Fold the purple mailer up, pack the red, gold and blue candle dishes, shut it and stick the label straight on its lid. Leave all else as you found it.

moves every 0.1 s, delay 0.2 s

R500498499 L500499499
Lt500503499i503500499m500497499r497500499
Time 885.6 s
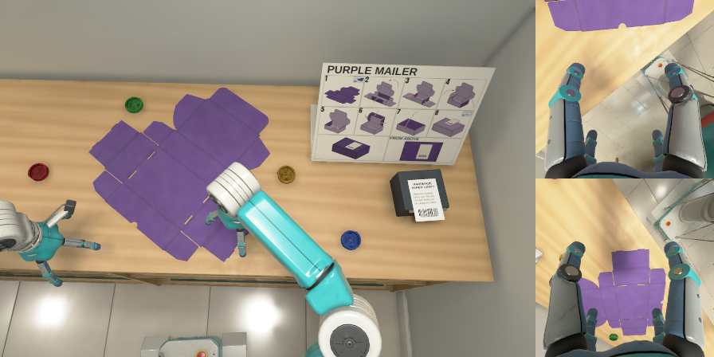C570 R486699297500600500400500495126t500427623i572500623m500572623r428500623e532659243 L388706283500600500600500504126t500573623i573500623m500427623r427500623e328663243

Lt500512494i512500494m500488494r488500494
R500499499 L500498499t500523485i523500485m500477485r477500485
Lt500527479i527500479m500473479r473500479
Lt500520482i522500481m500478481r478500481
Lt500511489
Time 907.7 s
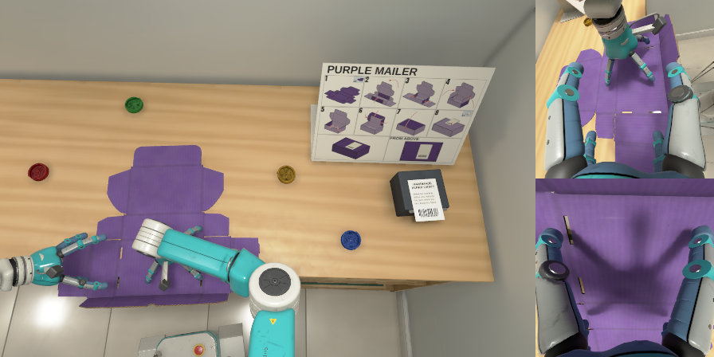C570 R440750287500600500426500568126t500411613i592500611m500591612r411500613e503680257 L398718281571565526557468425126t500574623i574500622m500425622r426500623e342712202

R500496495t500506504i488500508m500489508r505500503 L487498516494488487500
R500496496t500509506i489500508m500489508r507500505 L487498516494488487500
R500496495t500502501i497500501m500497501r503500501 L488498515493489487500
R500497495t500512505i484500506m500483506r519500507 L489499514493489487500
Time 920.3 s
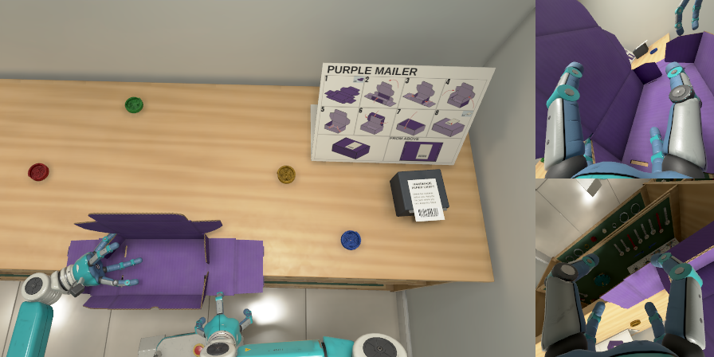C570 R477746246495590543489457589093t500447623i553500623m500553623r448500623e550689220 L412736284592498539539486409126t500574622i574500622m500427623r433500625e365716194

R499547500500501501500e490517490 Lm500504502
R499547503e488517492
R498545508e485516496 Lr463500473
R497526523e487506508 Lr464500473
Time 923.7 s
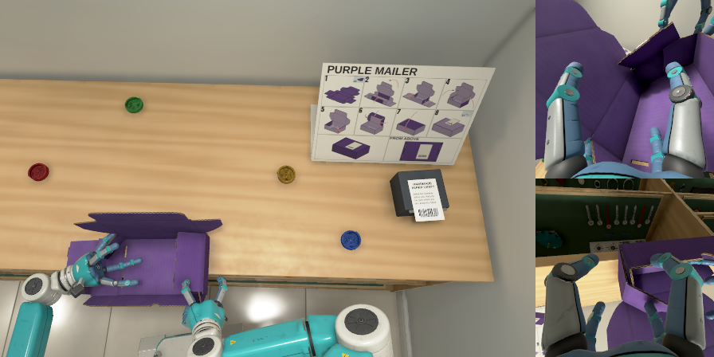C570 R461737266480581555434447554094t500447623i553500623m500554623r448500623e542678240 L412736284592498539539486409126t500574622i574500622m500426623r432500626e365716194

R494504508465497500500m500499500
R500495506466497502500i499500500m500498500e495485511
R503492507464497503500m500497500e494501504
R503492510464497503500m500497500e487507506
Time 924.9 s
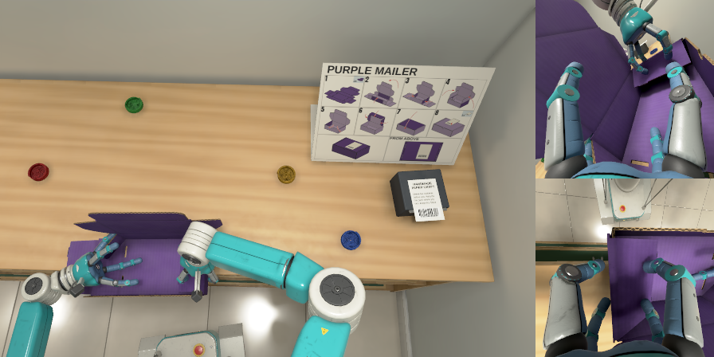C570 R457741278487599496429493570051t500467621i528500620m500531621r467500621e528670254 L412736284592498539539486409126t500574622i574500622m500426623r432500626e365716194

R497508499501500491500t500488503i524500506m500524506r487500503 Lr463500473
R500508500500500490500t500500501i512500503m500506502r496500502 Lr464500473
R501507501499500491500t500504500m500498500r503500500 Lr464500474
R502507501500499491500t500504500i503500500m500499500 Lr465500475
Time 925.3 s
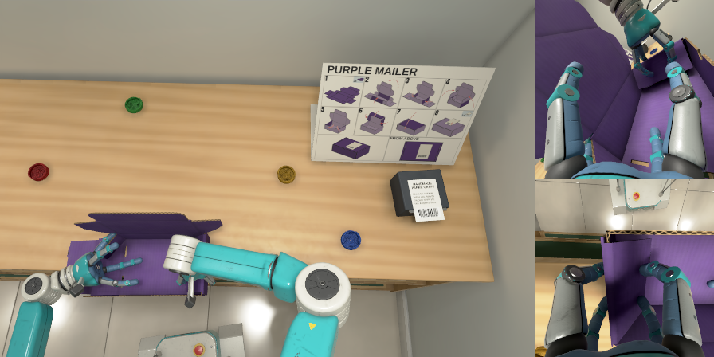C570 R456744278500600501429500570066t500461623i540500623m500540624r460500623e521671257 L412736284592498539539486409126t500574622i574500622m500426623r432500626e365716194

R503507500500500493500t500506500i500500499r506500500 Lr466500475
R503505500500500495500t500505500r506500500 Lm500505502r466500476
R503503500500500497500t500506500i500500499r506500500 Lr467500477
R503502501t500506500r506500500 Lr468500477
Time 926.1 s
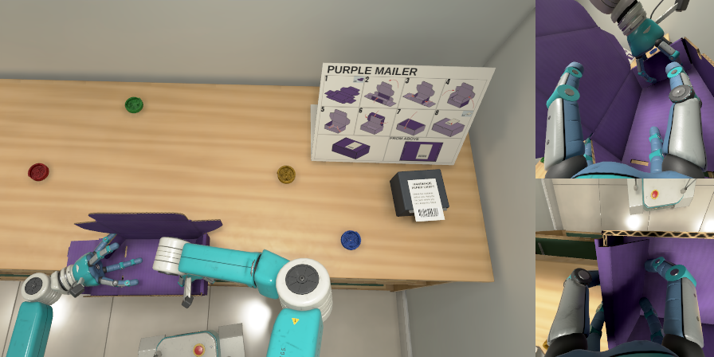C570 R458748278511599500429508570053t500475623i543500623m500541624r472500624e518672257 L412736284592498539539486409126t500574622i574500622m500426623r433500627e365716194

R504501500500501508500t500505500r506500500 Lr473500481
R504500500499500509500t500506500r506500500 Lr475500481
R503500501499500511500t500506500m500499500r506500500 Lr476500482
R503500500500500513500t500506500r507500500 Lr477500483
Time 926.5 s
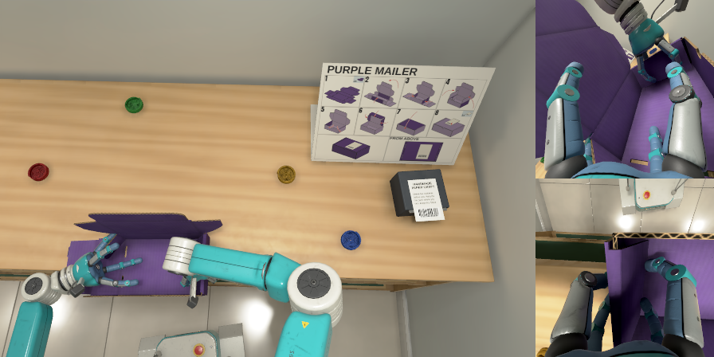C570 R459749278502600500429501570047t500481623i543500623m500541624r478500624e524673255 L412737284592498539539487409126t500574622i574500622m500426623r434500627e365716194

R503500500500500515500t500500499m500499499r506500499 Lr475500485
R503499500499500515500m500499499r507500499 Lm500505502r472500486
R502499500500500510500t500507497i491500499m500491498r509500496 Lr470500486
R501499500500500504500t500520490i471500493m500471492r525500484 Lr468500485
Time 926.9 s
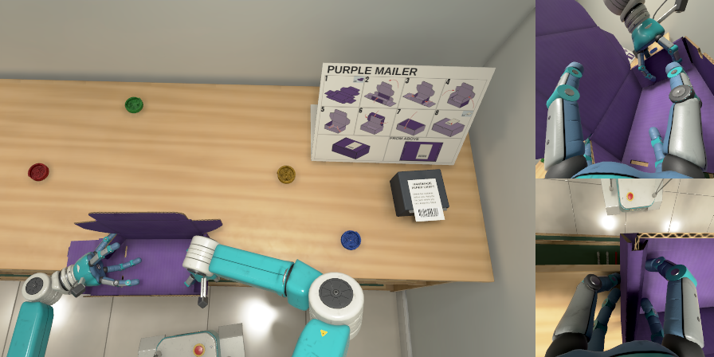C570 R460749278482598500429487570045t500484623i544500623m500542624r484500624e533674249 L412737284592498540539487409126t500574623i574500622m500426622r437500623e365716194

Rt500528481i456500482m500456481r536500469 Lr468500484
Rt500524482i460500482m500460481r536500468 Lr468500483
Rt500520486i467500486m500466485r533500472 Lr468500482
Rt500519485i471500486m500470485r532500469 Lr466500480
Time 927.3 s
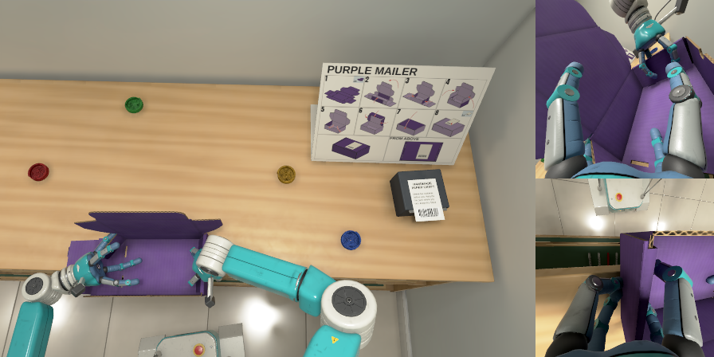C570 R461749278476597499430483570028t500492620i534500622m500533622r489500622e535674248 L412736284592498540539486409126t500574623i574500622m500426622r433500623e365716194

Rt500518485i478500488m499478488r530500471 Lr465500479
R496497501500500502500t500519484i476500487m499476486r531500469 Lr464500478
R498498500500500508500m499476486 Lr463500476
R500498500500500515500m499476486 Lm500505502r463500474
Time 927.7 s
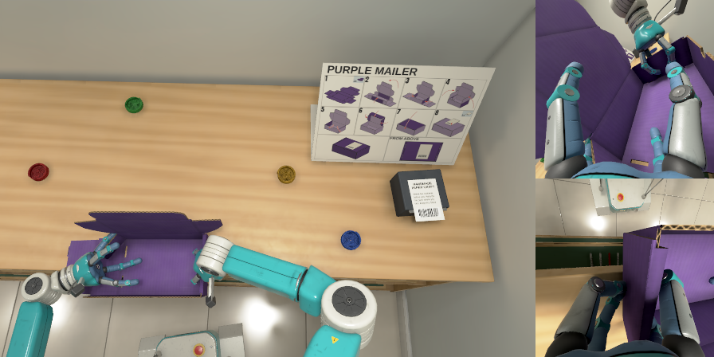C570 R461749278477597499430484570011t500496618i521500619m500521619r493500620e535674248 L412736284592499539539486409126t500574623i574500622m500426622r433500625e365716194

R501498500500500515500i476500486 Lr462500473
R501498501500500512500t500519483i475500485m499475485e512500491 Lr461500472
Lr461500470
R500498501500500510500
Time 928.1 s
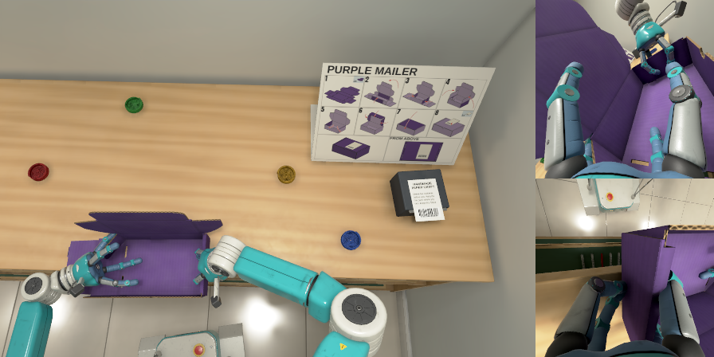C570 R462749278466594500433476570013t500496618i522500620m500522620r493500620e539675245 L412736284592498539538486409126t500574623i574500622m500426623r432500626e365716194

Rt500520483m499475485r532500468 Lr461500471
hold
Lr463500472
hold
Rt500520482i476500486m499475486r532500467 Lr463500473
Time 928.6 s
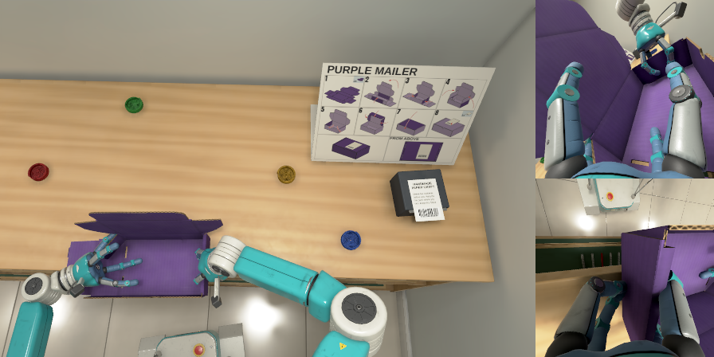C570 R462749278467594500433476570013t500496618i522500620m500522620r493500620e539674245 L412736284592498539538486409126t500574622i574500622m500427623r432500626e365717194

Lm500504501r464500473
Lr465500474
Rm499475486r532500466 Lm500503501r465500475
Lr466500475
R498498500500500507500 Lr467500476
R495498499500499494500t500521481i476501487m499476487r533501465 Lm500502502r467500477
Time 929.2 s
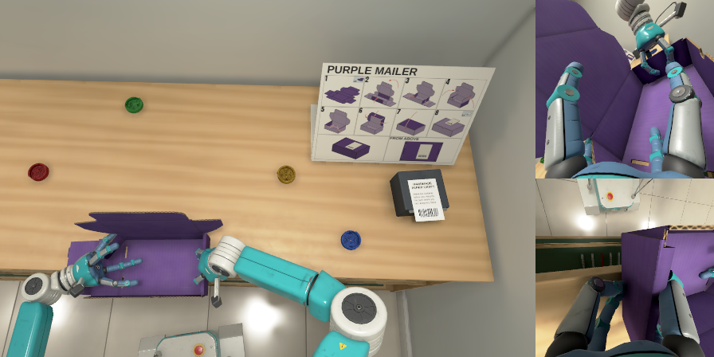C570 R462749278467594500433476570013t500496618i522500620m500522620r493500620e539674245 L412736284592498539538486409126t500574622i574500622m500427622r432500626e365717194

R492498498500500485500 Lr468500478
R492498499500500488500t500521480i478501488m499477487r531500469 Lr469500478
R493498499500500495500 Lr470500479
R495498500500500498500t500520483i478501488m499477487 Lr471500480
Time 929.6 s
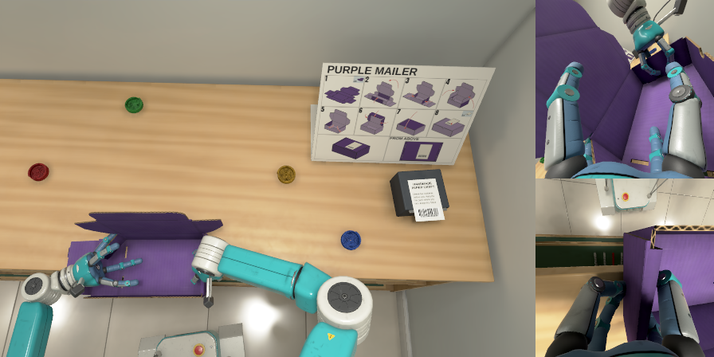C570 R461749278486599500429491570010t500496618i520500619m500520619r494500620e531673251 L412736284592499539539486409126t500574622i574500622m500425622r433500627e365717194

R495497500500500499500t500514490i485500493m500485493r522500482 Lr472500480
R496497500500500499500t500503498i496500499m500496499r506500497 Lr474500481
R496496500t500499500i501500500m500501500r499500500 Lr475500482
R496495500501500498500t500498500i502500500m500502500r498500500 Lm500505501r476500482
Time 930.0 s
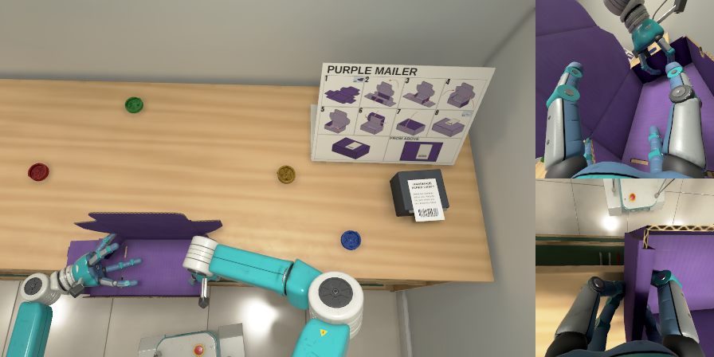C570 R461749278490600499429493570011t500495618i520500619m500520619r493500620e529673252 L412737284592499539539486409126t500574622i574500622m500425622r434500627e365717194

R496490500501500496500t500501499i500500499m500500499r501500499 Lm500506501r477500483
R497476500500500494500t500501499i501500500m500501500r500500499
R498463501500500493500t500497499i505500501m500505501r496500499 Lr473500486
R499457501500500495500t500486501i510500503m500510503r485500501 Lm500504502r470500486
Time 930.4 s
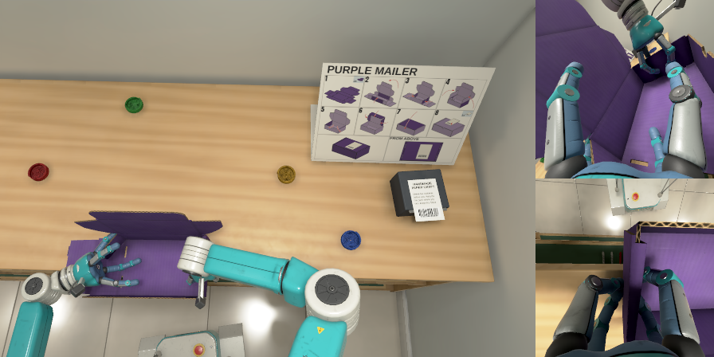C570 R460742277497600500429498570017t500491620i522500619m500521619r490500621e528671254 L412737284592499539539486409126t500574622i574500622m500427622r437500622e365717194

R503463501t500482502r482500501 Lr468500485
R511481501t500484502i505500502m500505502 Lr467500484
R514498500t500494502i500500502m500500502r494500502 Lm500504502r468500483
R509506500i497500501m500497501r499500501 Lr468500482
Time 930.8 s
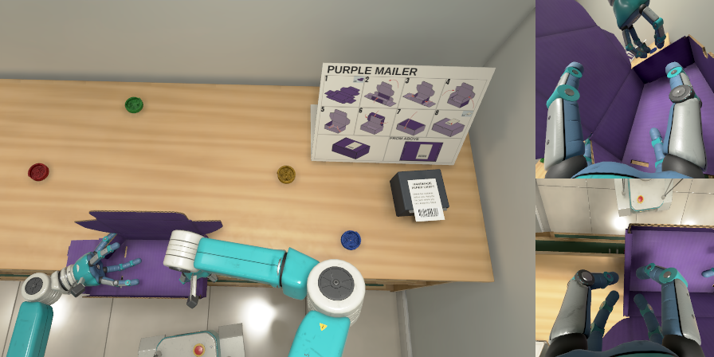C570 R463731278500600500429500570044t500473622i531500622m500530622r473500622e529663256 L412736284592499539539486409126t500574623i574500622m500426622r433500623e365717194

R503509501i495500501m500496501 Lr467500481
R500512501i496500500 Lr466500480
R500513500 Lm500504502r465500479
R502512499 Lr464500477
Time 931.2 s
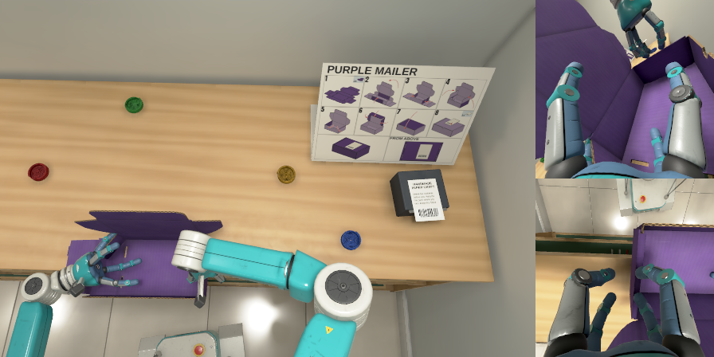C570 R464734278499600500429499570040t500474623i528500623m500527623r473500623e531664255 L412736284592499539539486409126t500574623i574500622m500426622r433500624e365717194

Ri498500501 Lr464500477
R503511499
Ri498500502m500500502 Lr464500476
Lr464500475
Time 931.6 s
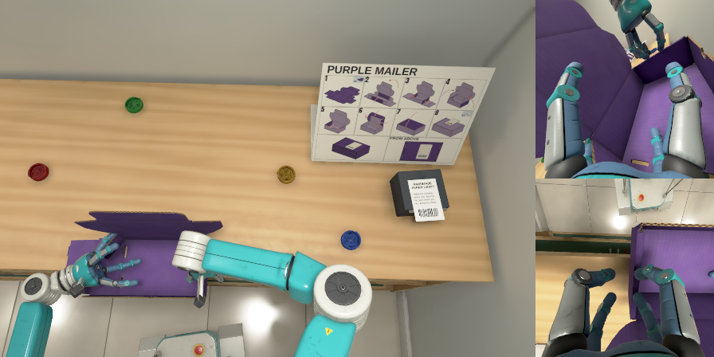C570 R464734278498600501429498570039t500474623i527500622m500526622r473500623e531665255 L412736284592498539539487409126t500574622i574500622m500426622r432500625e365716194

Lm500504502r463500474
R502506498e498500501 Lr462500472
R502495496499501498500i498500502m500501502e499494502 Lr462500471
R485489497499502498500e486496508 Lr461500470
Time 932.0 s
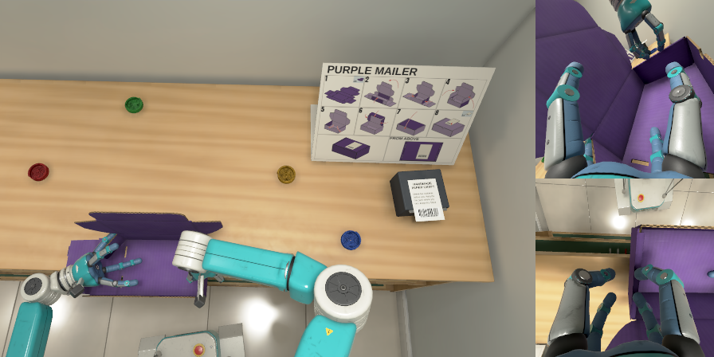C570 R464734277499600500429499570039t500474623i525500623m500526623r473500623e531664255 L412736284592498539539487409126t500574622i574500622m500426623r432500626e365716194

R452491503e457504518 Lr461500471
R443510506i501500499m500500499
R467537504m500499499 Lr463500472
R493550501501500500500 L498503502494501500500r463500473
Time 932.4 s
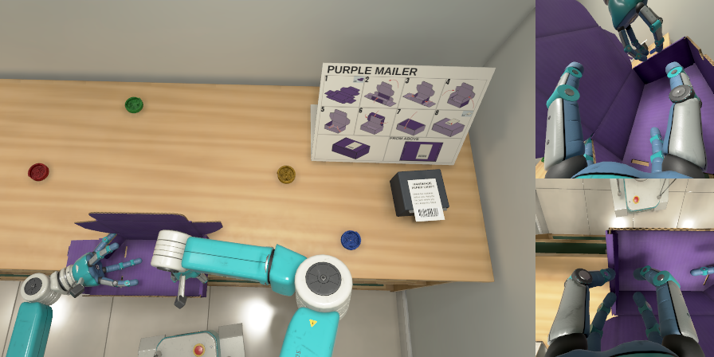C570 R448733278500600499430501571040t500474623i525500624m500527624r473500623e517666260 L412736284592498539539486409126t500574622i574500622m500426623r432500626e365717194

R502542499 L494489508484505496500
R501527500 L488482512479506497500t500497501i498500501m500505502r490500494
R499515500 L483486511482503504500t500488504i485500505m500515504r519500506
R500508499 L482490508488501512500t500478505i470500506m500529504r541500513
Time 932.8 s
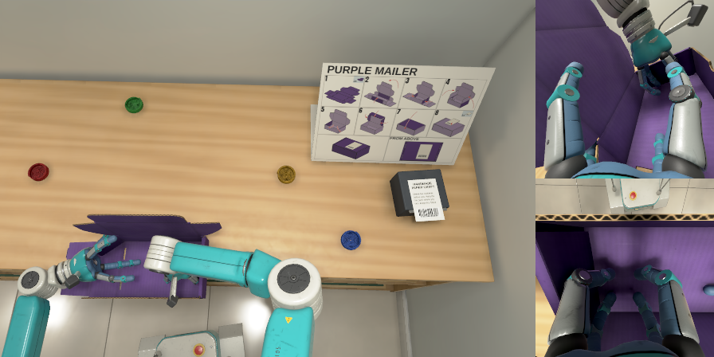C570 R446751278500600500430500571039t500474623i526500623m500526623r473500623e512676258 L410732288594501534533468411126t500573623i574500622m500430624r412500616e362715198

L481492507492500516500t500467503i452500502m500547500r557500507
Rm500502501 L479495508494500518500t500473501i459500499m500539497r546500499
Rr500500501 L479496506497500518500t500475496i461500491m500537489r543500489
L479498504502503521500t500518496i529500495m500469495r474500495
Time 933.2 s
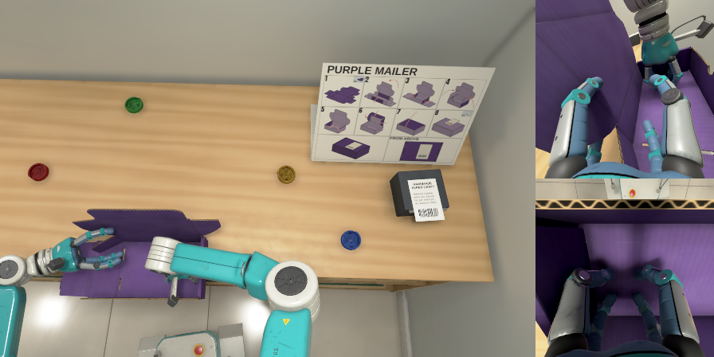C570 R446752279500600500430500571038t500474623i526500623m500525623r474500623e511676257 L402729291591526532540464415060t500542628i532500628m500468627r466500628e354714201

R502506498t500500501i501500501 L478504502510508527500i545500495m500457494
Rm500503501r500500501 L479507501515512530500t500511497i538500495m500468495r474500499
L485508501516513526500t500505498i529500491m500487496r486500497
Rr500500501 L489507501515513523500t500503499i513500495m500500499r494500499
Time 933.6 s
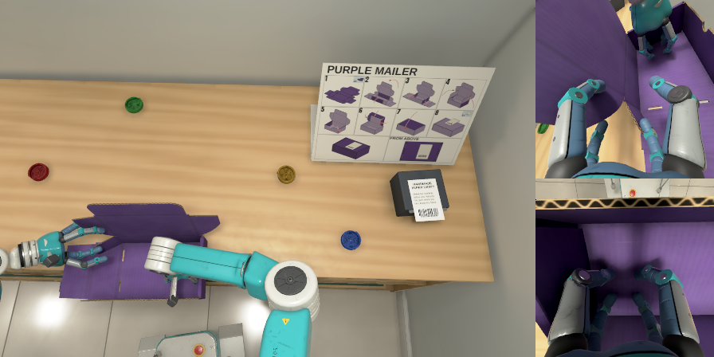C570 R446751279500600500430500571038t500474623i526500623m500525623r474500623e511676257 L393731292578555529539491409100t500555624i556500623m500442623r449500625e344711205

Rm500503501 L490508500515513522500i500500502m500501502
Ri502500501m500504501 L489507500516516524500t500500499i489500504m500504502r499500500
L486507501517522528500t500498500i488500504m500504501
L485504503515528531500t500496500i490500502m500505500r503500500
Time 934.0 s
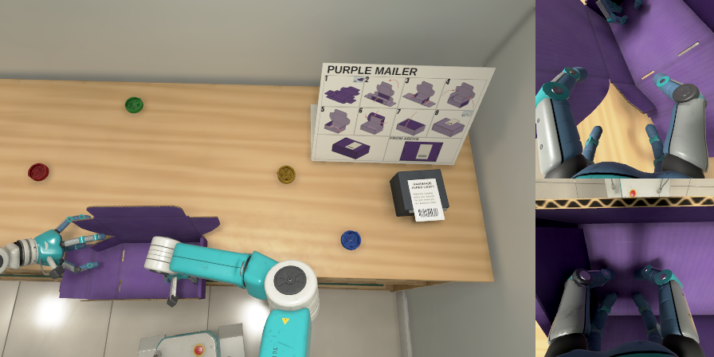C570 R446751279500600500430500571038t500474623i526500623m500525623r474500623e511676257 L387735292562573529516525404102t500557623i563500621m500442623r444500624e338708207

L485500505509531531500i493500501m500505500r505500500
L487496507503533531500t500488500i481500500m500518500r518500499
Rm500503501 L490493510498536532500t500499500i496500500m500503500r503500500
L492492509496531527500t500499500
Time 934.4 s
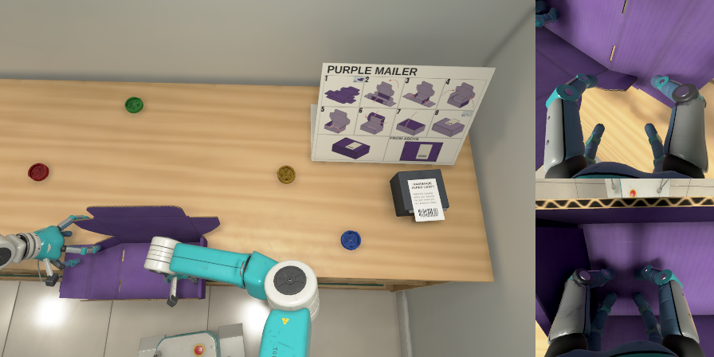C570 R446751279500600500430500571039t500474623i526500623m500526623r474500623e511676257 L381737294534592520458534416088t500551623i550500623m500450623r451500623e332698218

Ri502500502m500503502 L496494505498516514500t500503500
hold
Ri503500502r499500501 L500500499500500500500
L501500500i501500500
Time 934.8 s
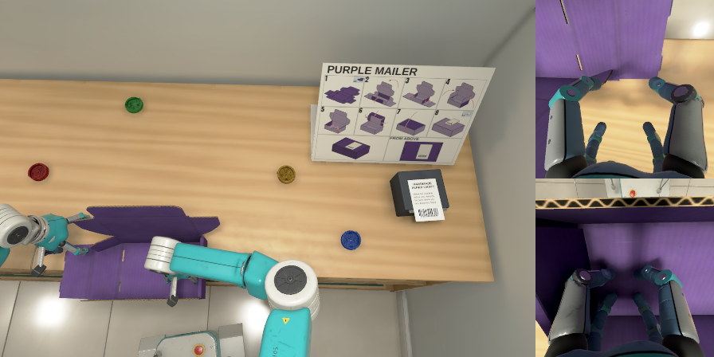C570 R446751279500600500430500571039t500474623i525500623m500526623r474500623e511676257 L378735296514598510430517431088t500550623i550500623m500450623r450500623e334689228

Ri503500501m500504501 L503507496500499500500t500502500i503500500m500498500r497500500
L505522488500498500500
L507527477m500498500
L510516466500499500500
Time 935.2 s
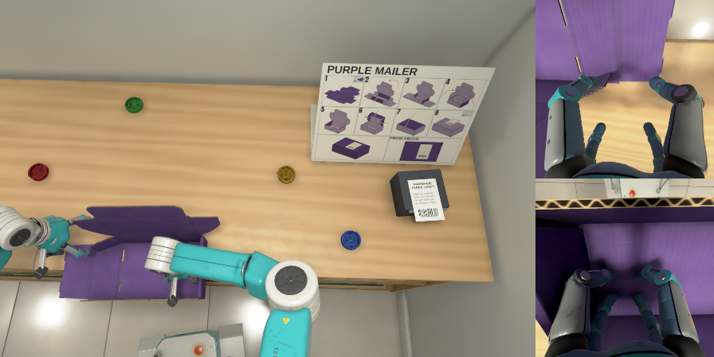C570 R446751279500600500430499571039t500474623i525500623m500526623r474500623e511676257 L379740293514598510431517430090t500552623i552500623m500449623r448500623e335692226

Ri504500501 L519505462
L534502466
Rt500500499 L546502479501500500500
L552501498502500500500
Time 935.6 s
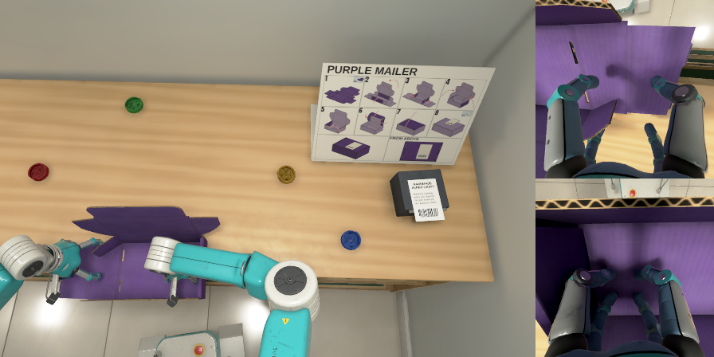C570 R446751279500600500430500571039t500474623i526500623m500526623r474500623e511676257 L390745277514598511432518429091t500552623i552500623m500448623r448500623e334700217

L545500511504500500500
L526499514504500500500
Rt500500501 L508485508m500498500
Rm500504502r498500501 L497459499497501500500
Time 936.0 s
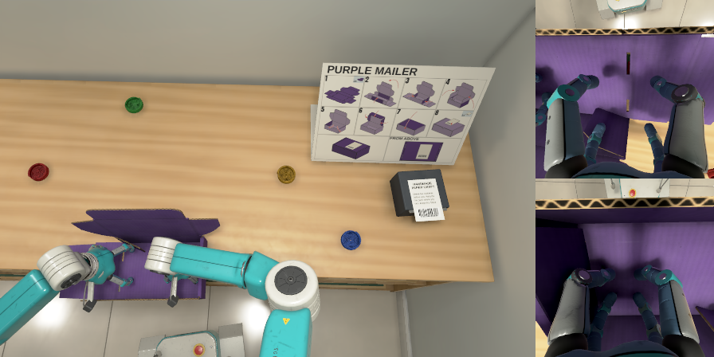C570 R446751279500600501430499571039t500474623i526500623m500526623r474500623e511676257 L405744280514598516432521430091t500552623i552500623m500448623r448500623e347700221

Ri504500502 L488451488494501500500m500498500
L478470476
L469490466
L463498460m500501500e458509473
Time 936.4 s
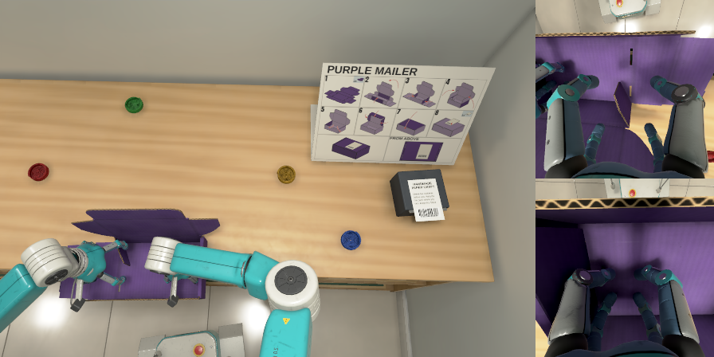C570 R446751279500600501430499571039t500474623i526500623m500526623r474500623e511676257 L401730275514598511431518430092t500552623i552500623m500447623r448500623e342697222

Ri505500502 L462503459e454505470
Rm500505502 L463510464e459505466
L470524475
L482544493
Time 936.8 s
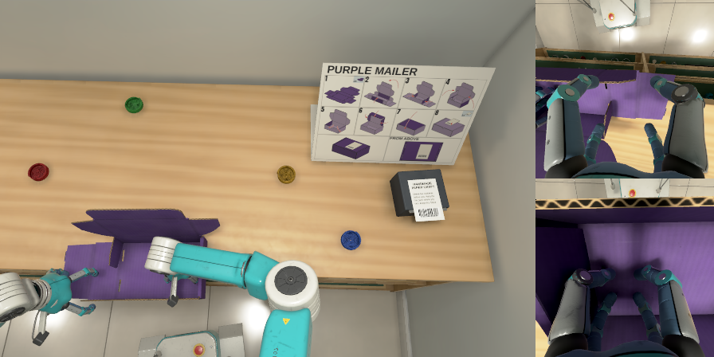C570 R446751279500600501430499571039t500474623i526500623m500526623r474500623e511676257 L382733257514598511431518430092t500552623i552500623m500447623r448500623e323701209

L494547515
L501526541
L514504552497500500500
L532493546492500500500
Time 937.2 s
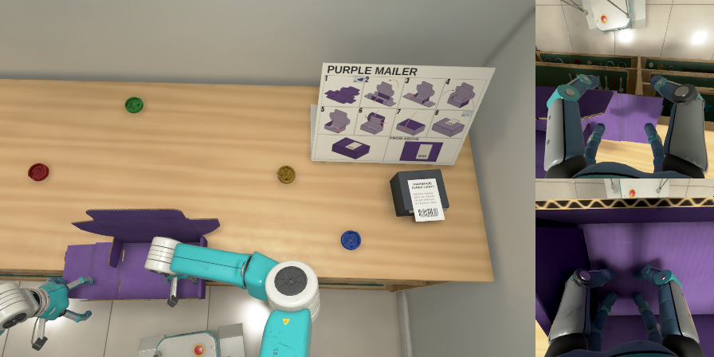C570 R446751279500600501430499571039t500474623i526500623m500526623r474500623e511676257 L380747264514598511431517430092t500552623i552500623m500448623r448500623e323703206

L548491528488500500500
Ri506500501r497500501 L556494505487501500500
L548497490488501500500m500499500
Rm500505501 L528499487492500500500i502500500
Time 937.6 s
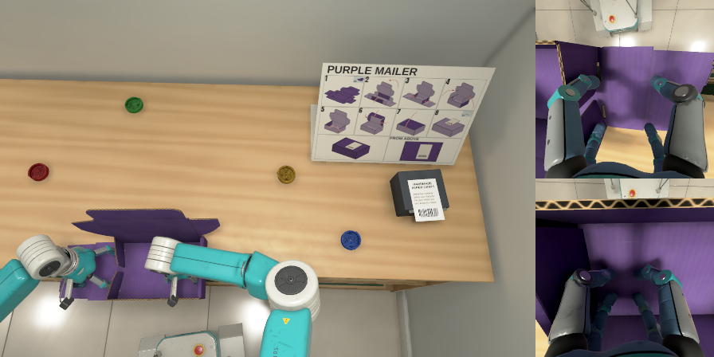C570 R446751279499600500430499571039t500474623i526500623m500526623r474500623e512676257 L398745276514599495430506428091t500552623i551500623m500449623r448500623e343696224

L511500491496500500500
Rt500499499
L501500499i502500500
Ri504500502m500505502
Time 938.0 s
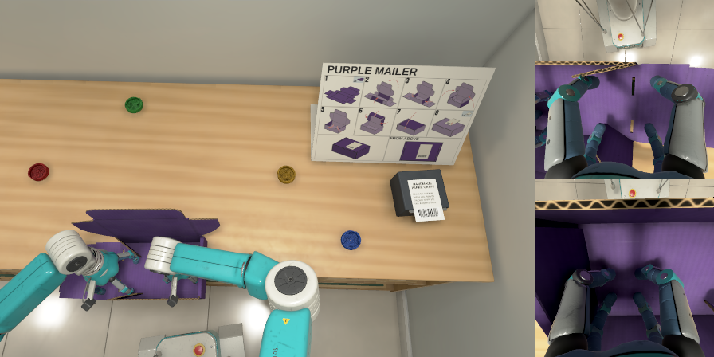C570 R446751279500600500430500571039t500474623i527500623m500526623r474500623e511676257 L406745272514598487430500429091t500552623i552500623m500448623r448500623e350696225

Rt500500501
Ri503500502
Li502500499
Rt500503499i497500499m500497499r503500499 L499500501
Rt500507498i490500497m500490497r510500497
Rt500508497i487500496m500488496r512500496 Li501500500m500499500
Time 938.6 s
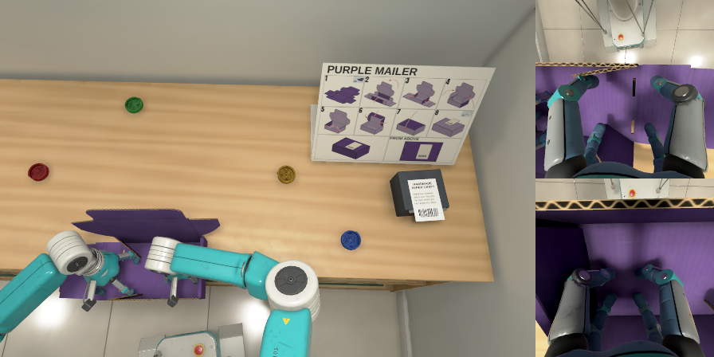C570 R446751279500600500430499571039t500473623i527500623m500526623r474500623e511676257 L406746272514598487430500429091t500552623i553500623m500448623r448500623e350696225

Ri490500497m500490497r509500497
Rt500503499i497500499m500498499r502500499
Rt500495502i509500503m500510503r490500503 L500496500500499500500i499500500m500499499
Rt500494504 L497476500508495502500
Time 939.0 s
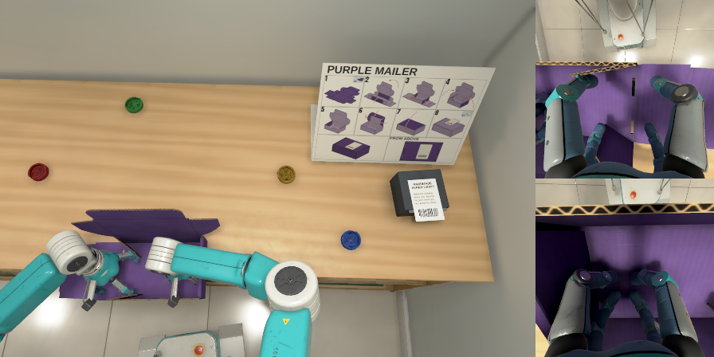C570 R446752278501600499430501571024t500478621i516500620m500516620r484500620e511677257 L406746272514598487430500429092t500552623i554500623m500448623r448500623e350696225

Rt500494504i509500503 L494452500517490504500
Rt500495504i508500503m500508503r493500503 L489456487521483504500m500499500
Rm500507502r494500502 L483480468522477502500
Rt500494502i506500502m500506502r495500502 L477498453520473499500m500500501
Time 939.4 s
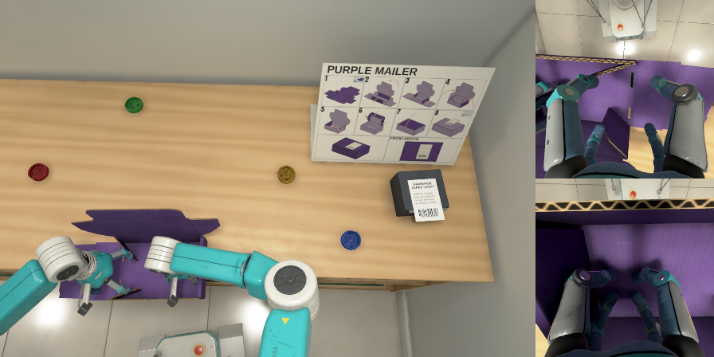C570 R446752278500600500430500571034t500476622i523500622m500523622r476500622e511676257 L404732272511599505438510422092t500552623i553500623m500447623r448500623e342697223

Rt500494502m500506502r495500502 L473506445517473496500
Ri506500502 L473517446514476494500
Rt500494502 L476534456510481493500m500501500
L482547470506486494500
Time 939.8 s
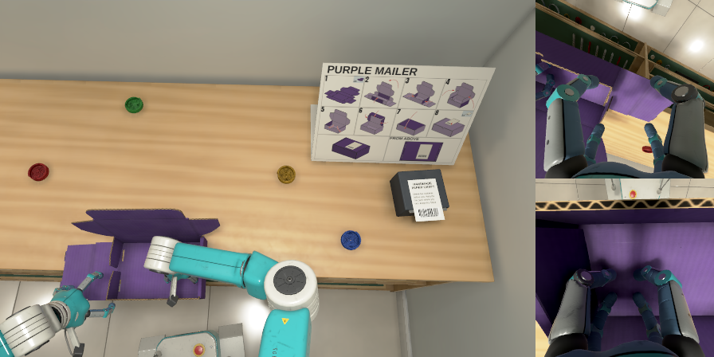C570 R446751279500600500430500571037t500475623i525500623m500526623r475500623e511676257 L393733252505593536473536411093t500552623i553500623m500447623r448500623e329710197

Rt500493502r495500502 L491549485503492497500
Ri506500502m500505502 L498548496501496499500
L500548501500498499500
Ri507500502 L500548501
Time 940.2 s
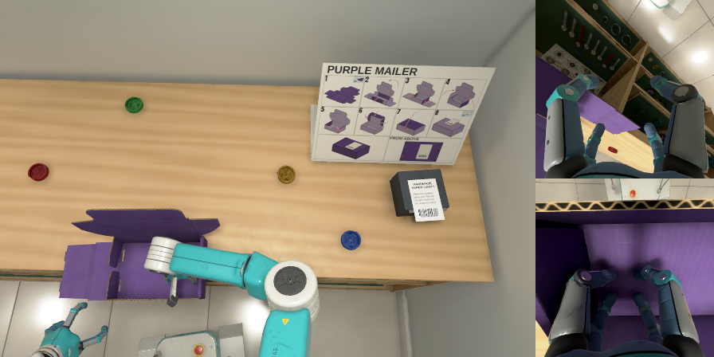C570 R446751279500600500430500571037t500475623i525500623m500526623r475500623e511676257 L386752241504590544492544411092t500552623i553500623m500447623r448500623e324714178

Rt500493501m500506502 L501548503e508503498
Rr494500501 L502539512
Rt500493501 L502518528
L501494533500501501500
